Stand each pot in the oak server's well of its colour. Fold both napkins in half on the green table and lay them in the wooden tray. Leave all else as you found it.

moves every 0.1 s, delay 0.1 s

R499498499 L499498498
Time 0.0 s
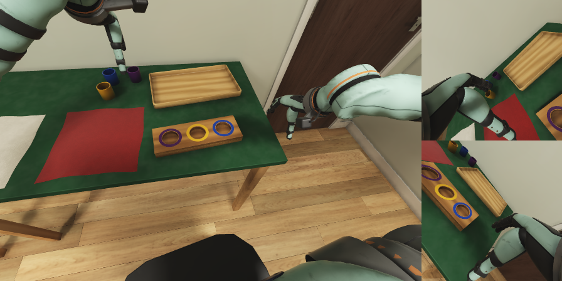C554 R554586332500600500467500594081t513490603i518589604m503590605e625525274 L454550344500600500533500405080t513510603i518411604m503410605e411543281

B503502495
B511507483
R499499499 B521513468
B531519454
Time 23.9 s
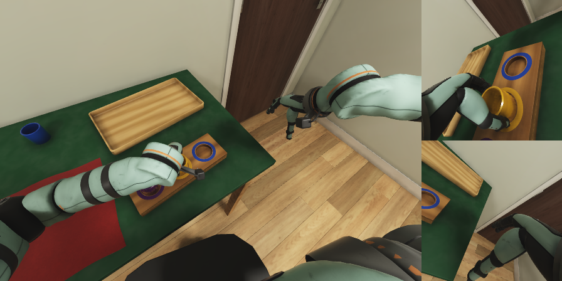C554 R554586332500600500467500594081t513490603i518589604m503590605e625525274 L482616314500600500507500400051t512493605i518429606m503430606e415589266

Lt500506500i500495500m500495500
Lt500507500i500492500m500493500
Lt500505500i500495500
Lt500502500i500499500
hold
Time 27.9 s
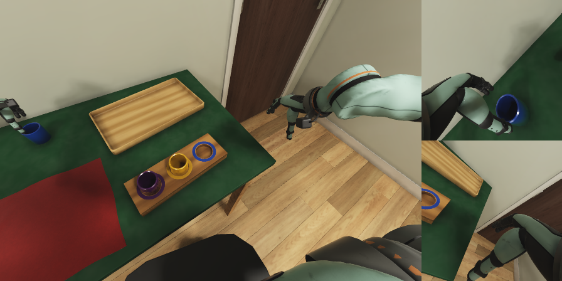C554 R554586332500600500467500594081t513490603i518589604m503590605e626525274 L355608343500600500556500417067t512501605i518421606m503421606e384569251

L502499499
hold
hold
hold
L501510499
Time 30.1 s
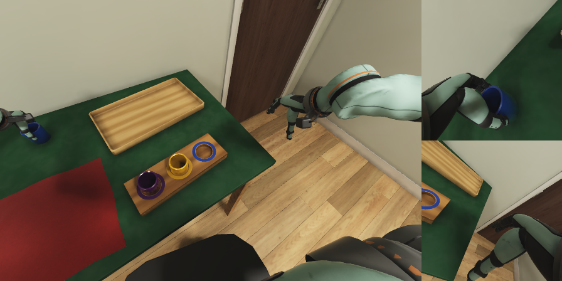C554 R554586332500600500467500594081t513490603i518589604m503590605e626525274 L356620343500600500556500417049t512491605i518429606m504430605e387574251

hold
R506504509500496500500 L501483499500502500500
R511511519500491500500 L501467499500504500500
R516516527500488500500 L503456499500505500500t503468492i499522496m501513497
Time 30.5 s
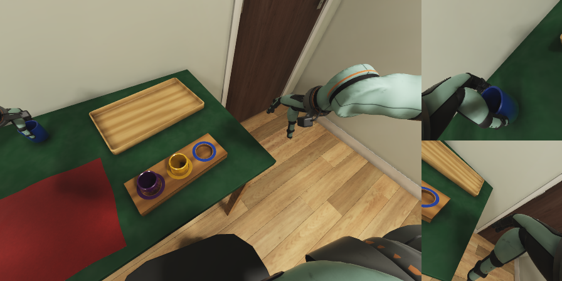C554 R556588335500600500463500593081t513490603i518589604m503590605e626525274 L356615343500600500554500416048t512491605i518430606m503430605e386573251

R518518531500486500500 L508452499500506500500t502469492i499521496
R516515527501488500500 L523460497500508500500t502470493m501512498
R512510520501491500500 L538473495500508500500t502471494i500520497
R507504510501495500500 L547486494500507499500t502471494i500519497m500511498
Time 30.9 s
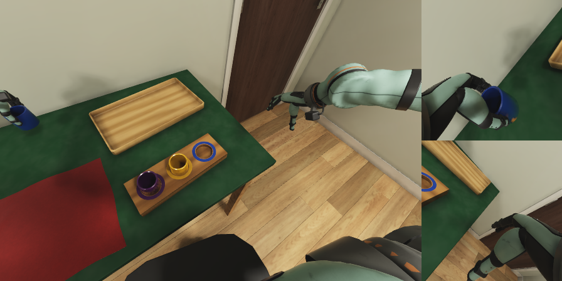C555 R562596347500600499447501585081t513490603i518589604m503590605e623524278 L363598342499600500545500411048t512491605i518430605m503430605e383567249

R503500503 L551495494500507499500t502472494i499518497
L553498494500507499500t502473494i499517497m500510498
L553499494500506499500t502474495
L553499494500506499500
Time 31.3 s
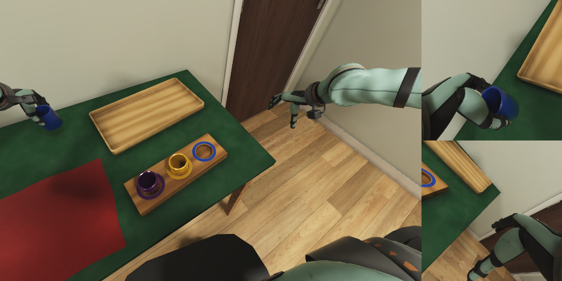C554 R564597350500600500444500583081t513490603i518589604m503590605e622523280 L385596340499600500536501407048t512492605i518430605m503430605e382570247

L553499494499507500500i499516498
L553499495499507500500
L553498495500507499500
L553498494500507499500
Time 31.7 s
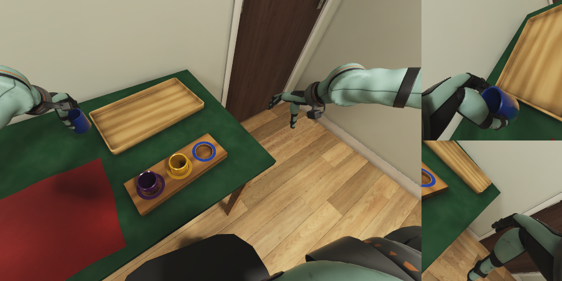C554 R564597350500600500444500583081t513490603i518589604m503590605e622523280 L405597339499600500528500404049t512492605i518430605m503430605e384572249

L552499494500506499500
L552498494500506499500
L552498494500507500500
L551498494500507500500
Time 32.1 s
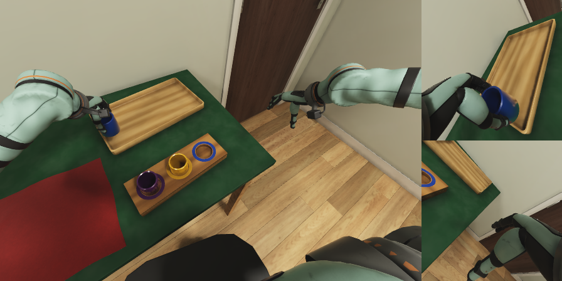C554 R564597350500600500444500583081t513490603i518589604m503590605e622523280 L431597336499600500517500401049t513492605i518430605m503430605e390574256

L551498494500507499500
L551498494500506499500
L551498494500506499500
L551498494500507500500
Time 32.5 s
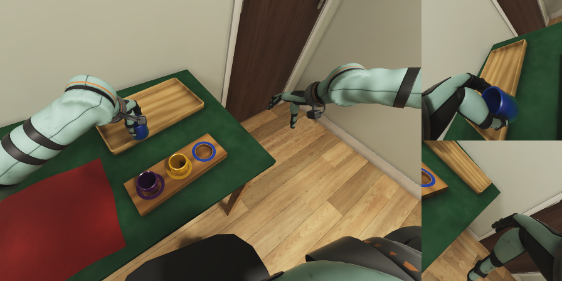C554 R564597350500600500444500583081t513490603i518589604m503590605e622523280 L454596334500600500507500400049t513492605i518430605m503430605e399576264

L551498494500507500500
L551498494500506499500
L551498494500506499500
R499498498 L551498494500507500500
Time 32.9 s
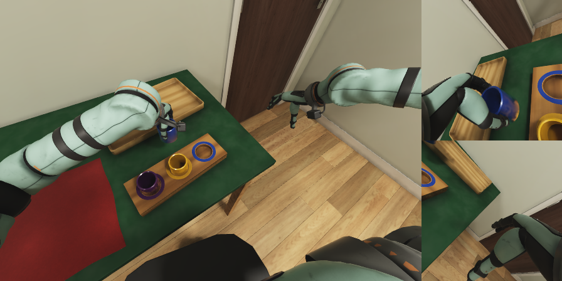C554 R564597349500600500444500583081t513490603i518589604m503590605e622523280 L477597332499600500497500400049t513492605i518430605m503430605e412576273

L550500494500507500500
L545509494500507499500
L537520494500508499500
L522526496501507499500
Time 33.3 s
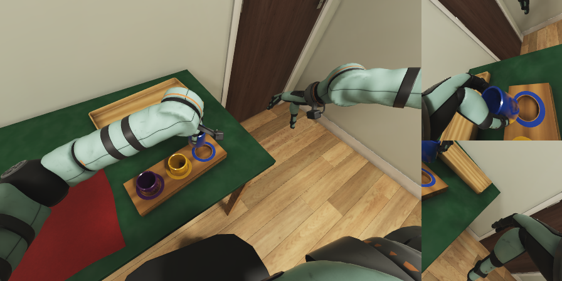C555 R563597349500600500444500583081t513490603i518589604m503590605e621523280 L498600330499600499486499401049t513492605i518430605m503430605e426576279

L507526498501505499500
L499516498
hold
L499499499
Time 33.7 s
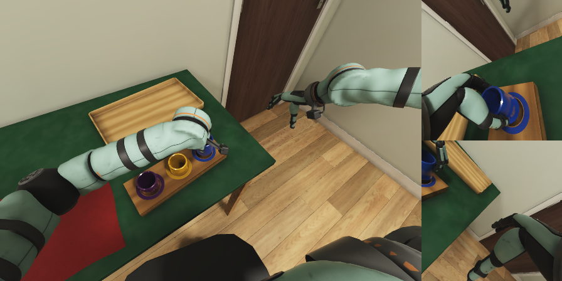C555 R563597349500600500444500583081t513490603i518589604m503590605e621523280 L502609330500600500481500402049t513492605i518430605m503430605e430581277

hold
hold
hold
R499497498 L498497498
R498496497
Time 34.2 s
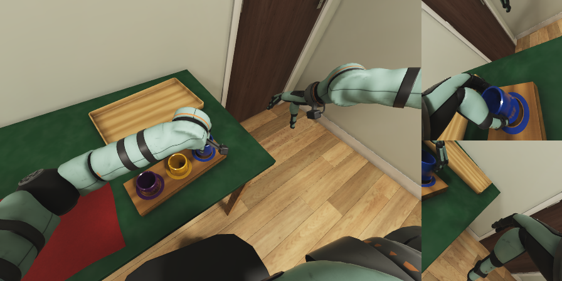C555 R563597349500600500444500583081t513490603i518589604m503590605e621523280 L502609330500600500481500402049t513492605i518430605m503430605e429581277

hold
L499498499
hold
hold
L499503498
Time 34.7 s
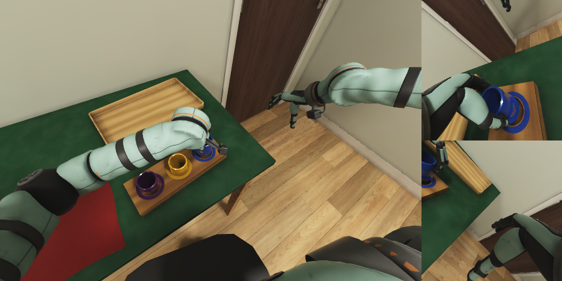C554 R563596349500600500444500583081t513490603i518589604m503590605e622523280 L501609330500600500481500402049t513492605i518430605m503430605e429581277

L499508498
L499509498
L499508498
L499508498
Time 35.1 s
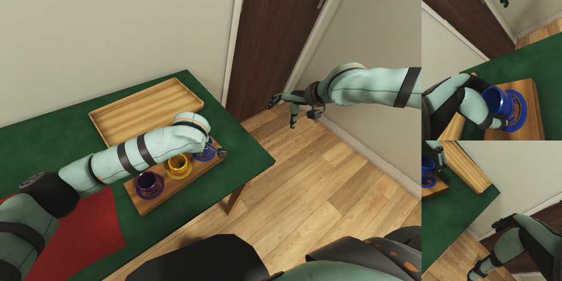C554 R563596349500600500444500583081t513490603i518589604m503590605e622523280 L501613329500600500481500402049t513492605i518430605m503430605e429582276

L500507499
L500504499
hold
hold
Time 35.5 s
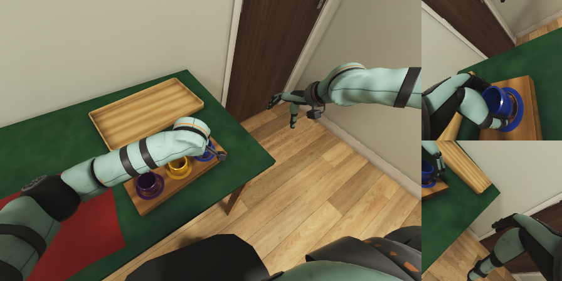C554 R563596349500600500444500583081t513490603i518589604m503590605e622523280 L501616330500600500481500402049t513492605i518430605m503430605e429584275

Lt501479497i499513499m501508499
Lt500493500i500504500m500503500
Lt500501500i500499500m500499500
Lt500501500i500499500m500499500
Lt500501500i500498500m500498500
Lt500502500i500498500m500498500
Lt500506500i500495500m500495500
Lt500508500i500493500m500493500
Lt500505500i500495500
Lt500501500
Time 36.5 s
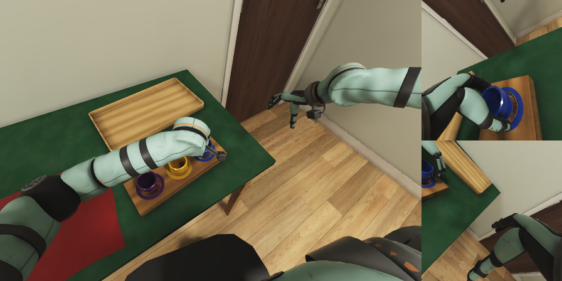C554 R563596349500600500444500583081t513490603i518589604m503590605e622523280 L501616329500600500481500402060t512498605i518425606m503425606e429584275

hold
hold
L499484499
L497469498t500498500i499502500m501502500
L485465496500497500500t500497500m501501500
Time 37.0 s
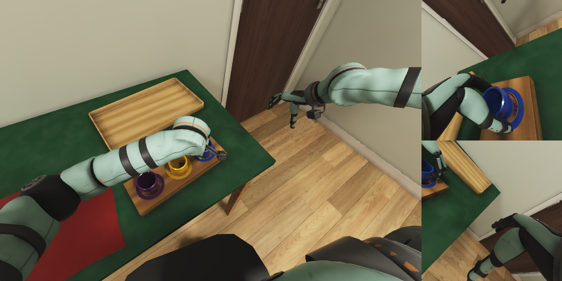C554 R563596349500600500444500583081t513490603i518589604m503590605e622523280 L501615329500600500481500402067t512501605i518421606m503421606e429583276

L471468494500494500500t501486501i499508501m500505500
L459479492500493500500t500499500i500499500m500500499
L451491491500491500500t500490500i500506500m500504500
L448497490500490501500t500504499i500498499m500500499
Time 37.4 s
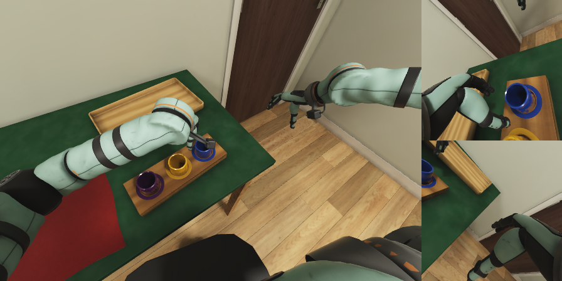C554 R563596349500600500444500583081t513490603i518589604m503590605e621523280 L492602328500600500486500401056t513493605i517426606m503424605e420579275

L448497490499491501500t500497500i500501500m500503500
L448497490499491500500t500506499i500497499m500499500
L447498491500490500500i500499500
L447498491500490501500
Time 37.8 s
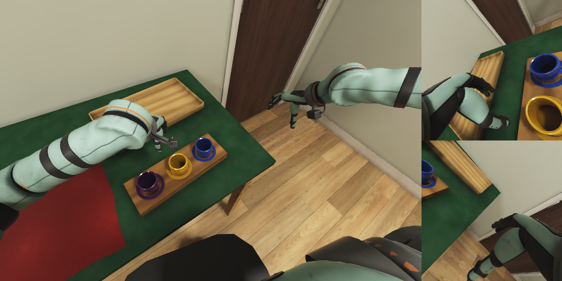C554 R563596349500600500444500583081t513490603i518589604m503590605e622523280 L468600324501600500502500400054t513493605i517426606m504426605e405579267

L448498490499490501500t500502500
L449498490499490500500
L449497490500491500500
L448497490500491501500
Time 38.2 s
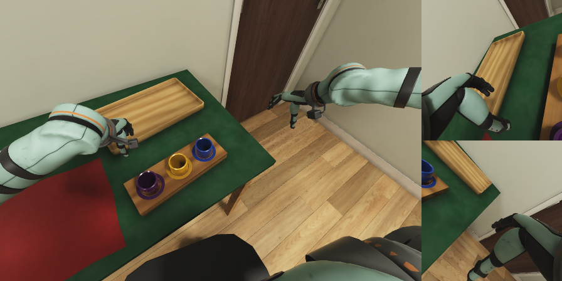C554 R563596349500600500444500583081t513490603i518589604m503590605e622523280 L445600320501600500517500401060t513497604i517425606m504424605e391577254

L450497491500491501500
L458497492500492501500
L469498494500494500500
L483499496500496500500
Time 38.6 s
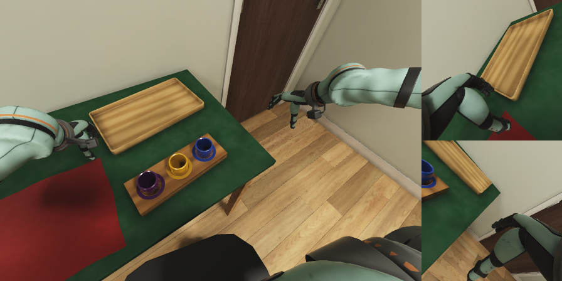C554 R563596349500600500444500583081t513490603i518589604m503590605e622523280 L424599317500600500529500404060t513497604i517425606m504424605e381574241

hold
L499498499
hold
hold
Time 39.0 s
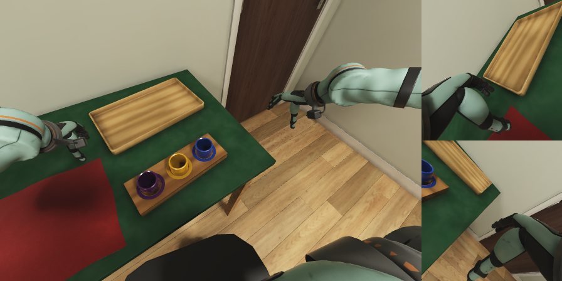C554 R563596349500600500444500583081t513490603i518589604m503590605e622523280 L420599316500600500533500405060t513497604i517425606m504424605e379573238

R501498499
R504497499500502500500
R508497499499504500500
R511497499499506500500
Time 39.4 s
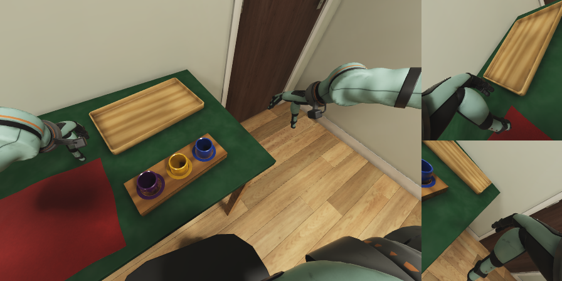C554 R564596349500600500445500584081t513490603i518589604m503590605e623523279 L420599316500600500533500405060t513497604i517425606m504424605e379572238

R514497499499508500500
R515498498499509500500e508511492
R514499498498511501500e509517493 L500499499
R511501497497512502500e508521495
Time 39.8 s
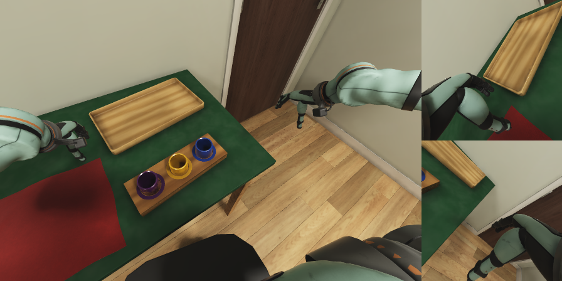C554 R569596349500600498453502588081t513490603i518589604m503590605e625526276 L420599316500600500532500405060t513497604i517425606m504424605e379573239

R508505497496512503500e507521496
R502508497496511504500e504525501
R493509498495510504500e503531505
R484511498495509504500e499533512
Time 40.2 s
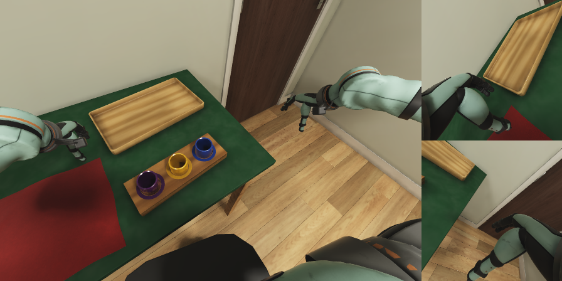C554 R573598348494600493472505596081t513490603i518589604m503590605e629537273 L420599316500600500532500405060t513497604i517425606m504424605e379573239

R474511499495507505500e494534517 Le500501500
R465509500495505505500e489535523
R457507500496502503500e483534529
R450503500497500502500e478529534
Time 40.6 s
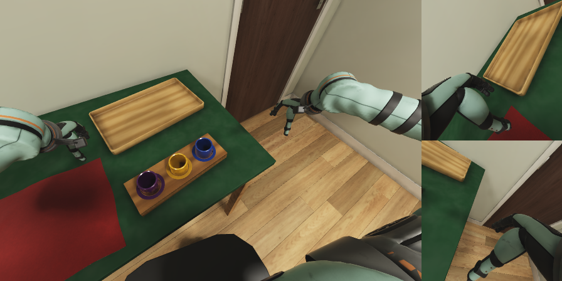C554 R562604348486598486482512598081t513490603i518589604m503590605e627552280 L420599316500600500533500405060t513497604i517425606m504424605e379573239

R446498500498498501500e472524538
R444493499500496499500e469516539
R445489498503495497500e466508539
R448486496505495497500e465503536
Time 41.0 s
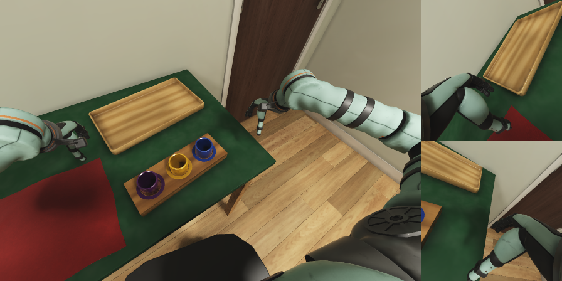C554 R539605348486597482480515597081t513490603i518589604m503590605e615562296 L420599316500600500533500405060t513497604i517425606m504424605e379573238

R453484495506495496500e466499532
R459483495507495496500e467494529
R465483494507495496500e470491524
R471484495507495496500e474492519
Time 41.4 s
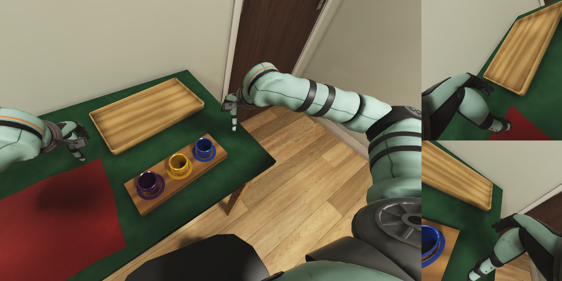C554 R521600347493599488474509596081t513490603i518589604m503590605e600561311 L420599316500600500533500405060t513497604i517425606m504424605e379573238

R477486496506496497500e478491515
R484490496505498498500e484493511
R490492497503499499500e489495507
hold
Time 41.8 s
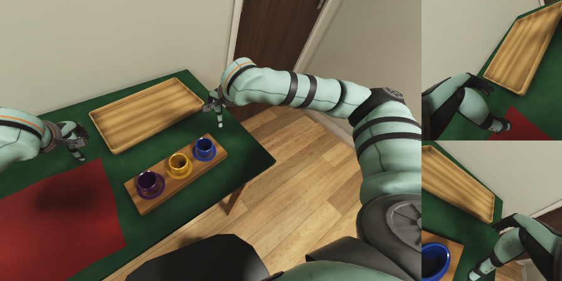C555 R509593346500600499468501595081t513490603i518589604m503590605e591557317 L420599316500600500533500405060t513497604i517425606m504424605e379573238

hold
hold
hold
hold
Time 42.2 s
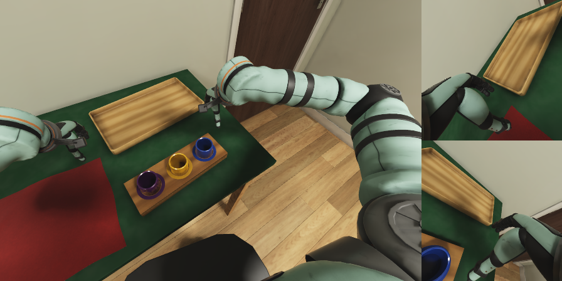C555 R507593345500600499468500595081t513490603i518589604m503590605e590556318 L420599316500600500532500405060t513497604i517425606m504424605e379572238

R501499500
hold
R501498499
hold
R500498499501500500500
B500501501
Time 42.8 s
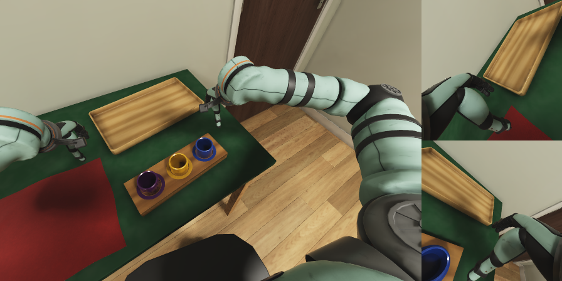C555 R508593346500600499468501595081t513490603i518589604m503590605e590556318 L420599316500600500532500405060t513497604i517425606m504424605e379573238

B496506505
R500499498 B490517513
B484529522
B478539529
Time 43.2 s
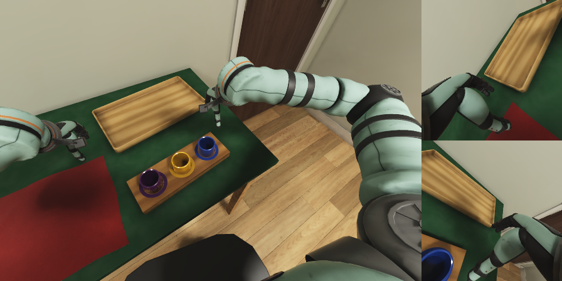C555 R507593345499600500468500595081t513490603i518589604m503590605e587556316 L419599315500600500532500405060t513497604i517425606m504424605e377572235

B472546535
R498497497 B470550539
R502498499500500500500 B469551540
B470550539
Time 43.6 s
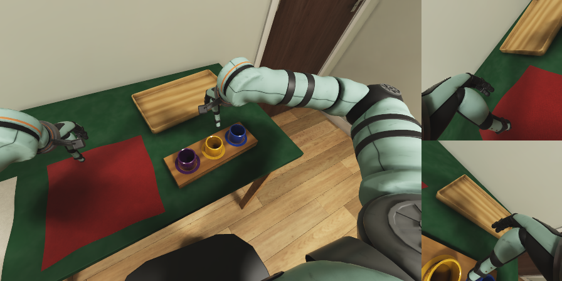C555 R508592345500600500468500595081t513490603i518589604m503590605e591556318 L420599315500600500533500405060t513497604i517425606m504424605e380572238

B473546536
B477538530
B483529522
B490518514
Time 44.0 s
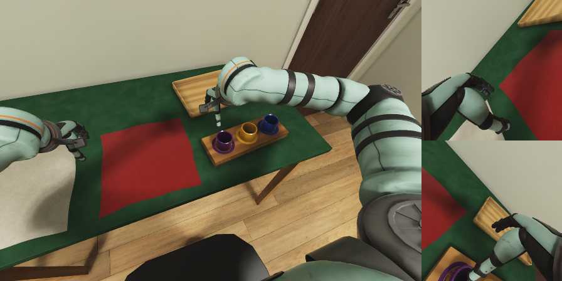C554 R508592346500600500468500595081t513490603i518589604m503590605e592556319 L420599316500600500532500405060t513497604i517425606m504424605e381573239

hold
hold
hold
hold
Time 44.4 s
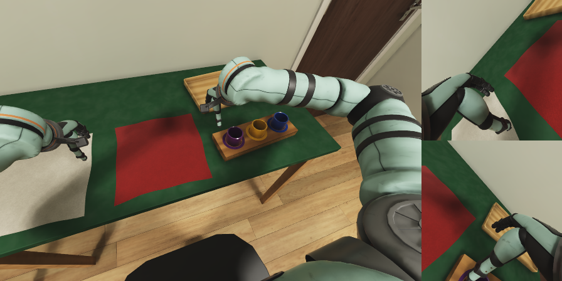C554 R508593346500600500468500595081t513490603i518589604m503590605e591557318 L420599316500600500532500405060t513497604i517425606m504424605e380573240

hold
hold
hold
hold
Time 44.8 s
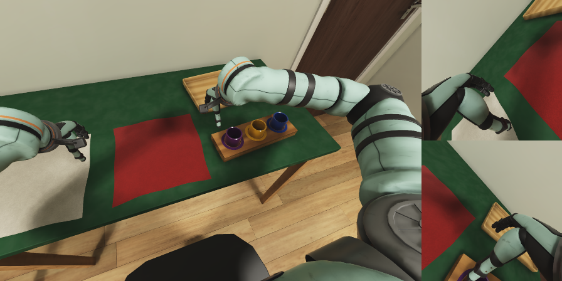C555 R508593346500600500468500595081t513490603i518589604m503590605e590556318 L420599315500600500532500405060t513497604i517425606m504424605e379572238

Rt500501500i500499500m500499500
Rt500506501i500494501m500493500
Rt500511501i500489501m500488500
Rt500508501i500493501m500488500
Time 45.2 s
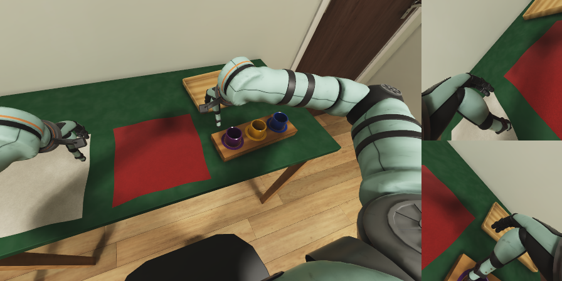C555 R508593346500600500468500595081t513491604i518588605m503589605e590556318 L420599316500600500533500405060t513497604i517425606m504424605e379572238

Rt500506500i500495500m500495500
Rt500501500i500499500m500501500
Rt500511501i500493501m500498500
Rt500502500i500498500m500498500
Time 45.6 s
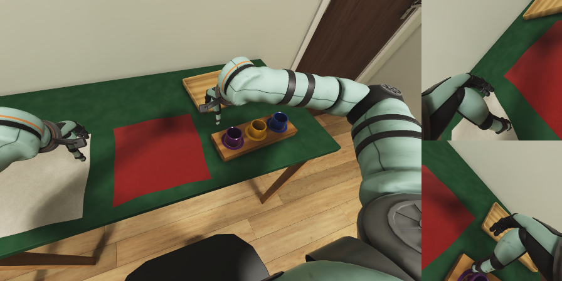C555 R508593346500600500468500595065t513501605i518578606m503578605e590556318 L420599316500600500532500405060t513497604i517425606m504424605e379573238

Rt500507500i500497500m500497500
Rt500497499i500503499m500499500
Ri500501500
R496506498t500497500i500501500 L504504501
R490517496 L510512504500501500500
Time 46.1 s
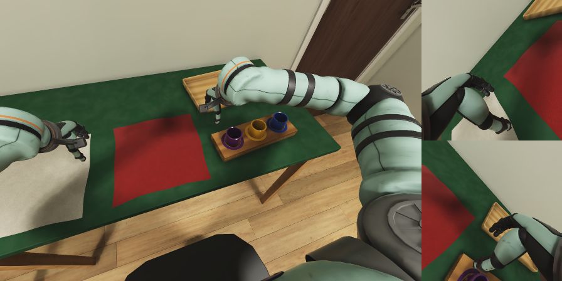C555 R508593346500600500468500595059t513504604i518576606m503576605e590556318 L420599316500600500532500405060t513497604i517425606m504424605e379573238

R484527495500501501500 L515520507
R479535494500502501500 L519526509501501500500
R478539494 L520529509501502499500
R479539494501501501500 L519529509
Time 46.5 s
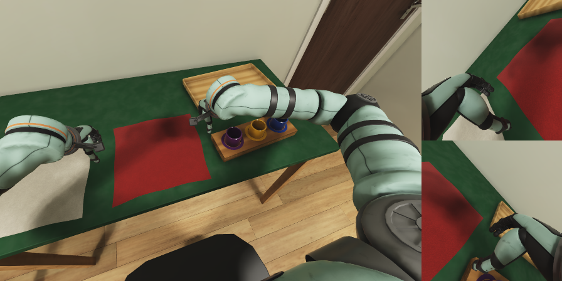C555 R501604344499600500469500595060t513503605i518576606m503576605e584565319 L426608319500600500531500405060t513497604i517425606m504424605e384579242

R484538494501501501500 L515530506501501500500
R490536496 L511532503
R495529497 L506527501
R499521498 L502520500
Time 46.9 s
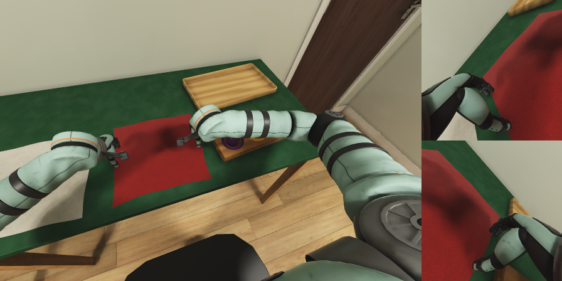C555 R494622342499600500470500596060t513503605i518576606m503576605e577577317 L432622322501600501530500404060t513497604i517425606m504424605e390587243

R501511499 L500511499
R500503499
hold
L500503500
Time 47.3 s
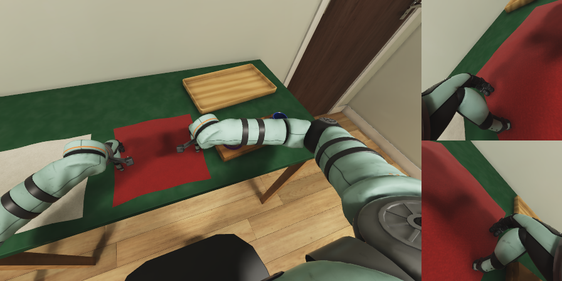C554 R493627343499600501470499595060t513503605i518576606m503576605e576580316 L433627323501600501530501404060t513497604i517425606m504424605e391590243

Ri500501500m500499501 Lt500499500m500501501
Rt500506500i500495500m500493501 L500502499t500493500i500506500m500507501
R501502499t500511500i500490500m500488501 L500501499t500487500i500511500m500512501
Ri500490500m500488500 Li500511500m500512500
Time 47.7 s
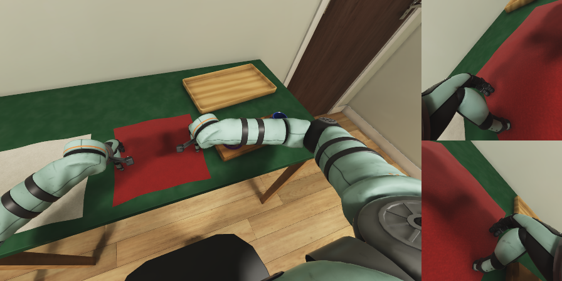C554 R493627343499600501470499595058t512504605i518574606m503576605e575580316 L432627323500600501530501404057t513496604i517428606m503424605e391590243

Rt500511500i500490500m501500500 Lt500488500i500511500m500500499
Rt500499500i500488500 Lt500489500i500513500
R501503499i500487500m500501500 L500503499t501500500i500511500m500501500
Rt500502500i500498499m500498500 Lt501487498i500508498m500508500
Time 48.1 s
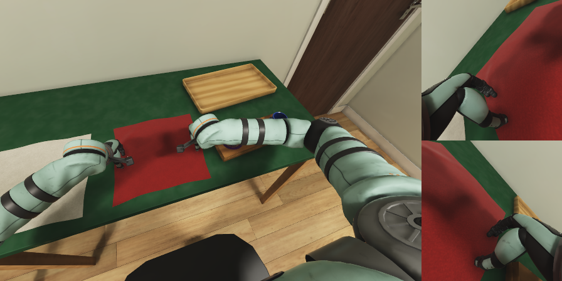C554 R493627343499600501470499595048t512509605i518562606m503576606e576580316 L433627323501600501529501404042t512488605i517440606m503426605e391590243

R500504499499500500500t501516498i500490497m500493499 Lt502474493i500516494m500514498
Rt502529494i499484494m500489498 Lt503466489i500520491m500515497
R500504500t503535491i499482493m500486498 L499504500t504468490i499515494m500512498
Rt503533490i499486495m500486498 Lt502482493i499510497m500510499
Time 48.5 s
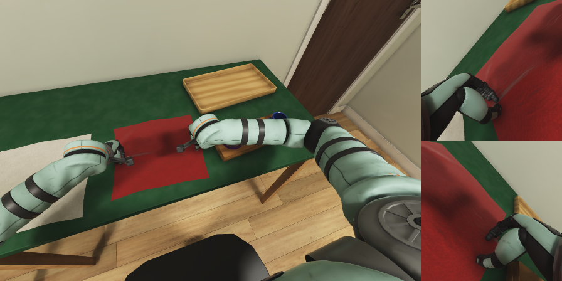C554 R493627343499600500470499595029t512518604i517548602m503570604e576580317 L432628323501600501530501404006t514467600i518455601m503441603e391590243

R501503500t502520493i500490497m500487499 Lt502485494i499512496m500507499
Ri500489497m500487499 Lt502483493i500514495m500506499
Rt502515494i500488496m500487499 Lt503481492i500515494m500505499
Rt502517492i499487495m500489498 Lt503481491i500516493
